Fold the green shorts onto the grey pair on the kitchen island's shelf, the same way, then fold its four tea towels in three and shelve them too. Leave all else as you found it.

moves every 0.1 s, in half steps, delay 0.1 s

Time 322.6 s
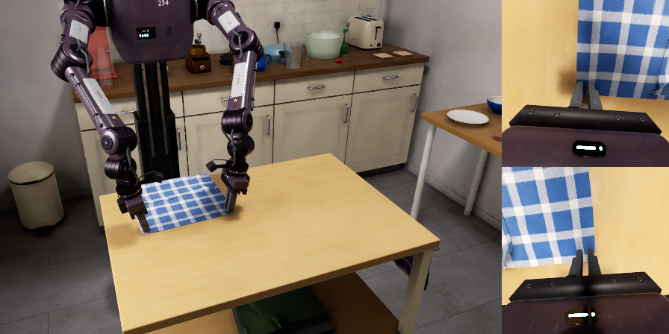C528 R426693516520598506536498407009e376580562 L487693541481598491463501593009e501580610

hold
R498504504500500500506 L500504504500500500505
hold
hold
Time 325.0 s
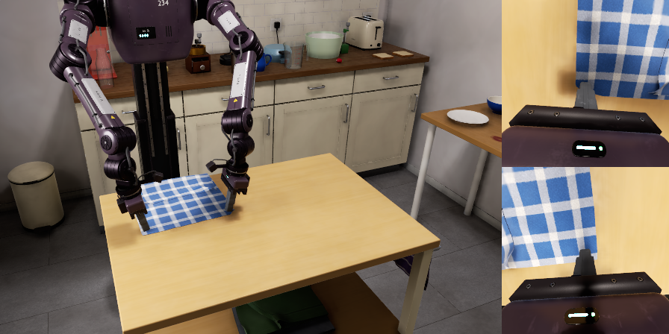C528 R426693516521598506536498407000e376580562 L487693541481598491463502593000e501580610

L499506506
hold
R498506506
L500504504
hold
R498504506 L499506506
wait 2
R498506506
L500504504
hold
R498504506
L499506506
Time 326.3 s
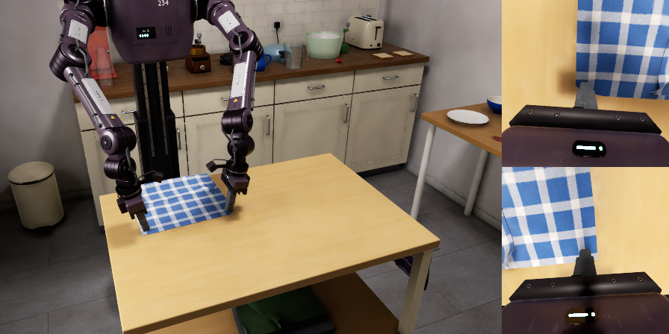C528 R426693516521598506536498407000e376580562 L487693541481598491463502593000e501580610

hold
R498506506
L499504506
hold
R498504506 L500506504
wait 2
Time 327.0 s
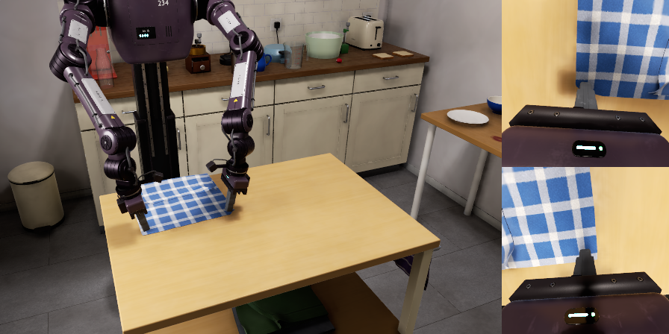C528 R426693516521598506536498407000e376580562 L487693541481598491463502593000e501580610

hold
R498506506 L499504506
hold
hold
hold
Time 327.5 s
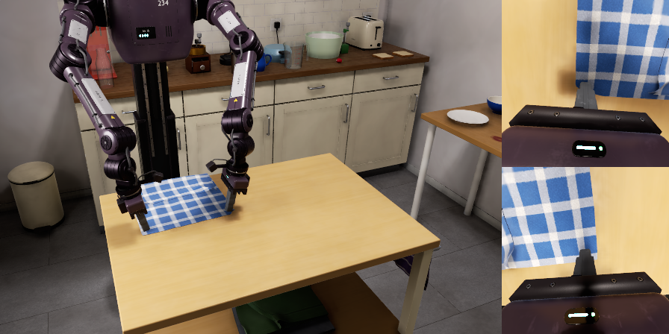C528 R426693516521598506536498407000e376580562 L487693541481598491463502593000e501580610

R498504506 L500506504
hold
hold
L499504506
R498506506
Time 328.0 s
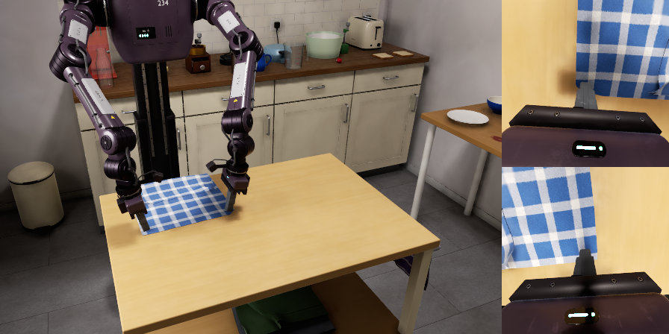C528 R426693516521598506536498407000e376580562 L487693541481598491463502593000e501580610

L500504504
hold
R498504506
hold
hold
R498506506
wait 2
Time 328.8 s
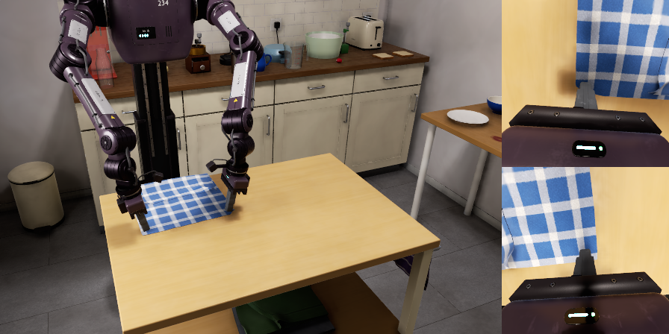C528 R426693516521598506536498407000e376580562 L487693541481598491463502593000e501580610

R498504506
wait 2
R498496506501498503500 L500496504501500498500
R498488504499498506525 L499488506504500495525
R499484502497498512500 L499484506507498490500
R499486502495496515540 L499486508508496486540
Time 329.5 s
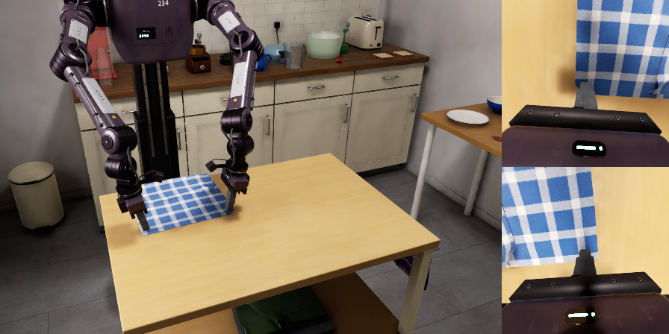C528 R426692516517598506537499407000e377578562 L487692541483598493463500593000e500578609

R498490504497498516540 L498492510508498486540
R498496506498500514540 L499498508507500488540
R498500506497500512540 L499500506505500489529
R498502506496498509532 L499502506504498491500
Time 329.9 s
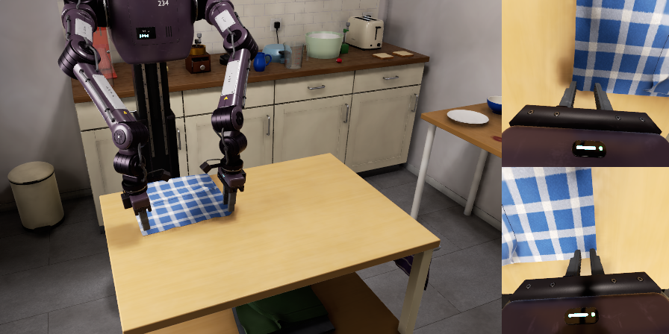C528 R426691516506600504538502408031e384578563 L486691542493600499462499592048e494578606

R499502506498498506500
L498500506e476518500
Le480516500
hold
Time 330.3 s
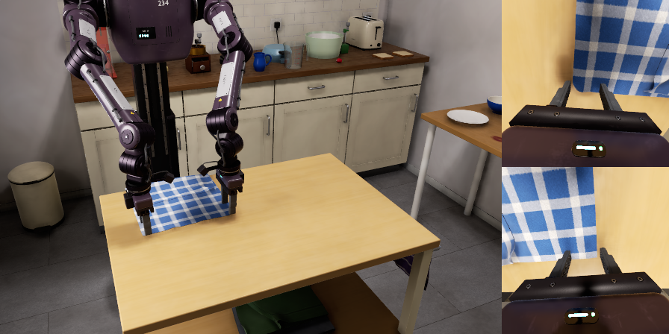C528 R427692516502600503539502408055e386578564 L486692542496600500461499592055e491580606

hold
hold
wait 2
R496496505 L501496507
hold
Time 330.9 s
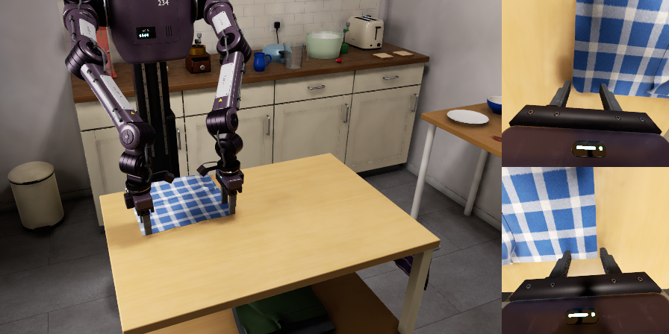C528 R426692516503600503539502408055e386578564 L486692542496600500461499592055e491580606

hold
hold
R499504508 L496502505
R500508509498500499500 L494508504
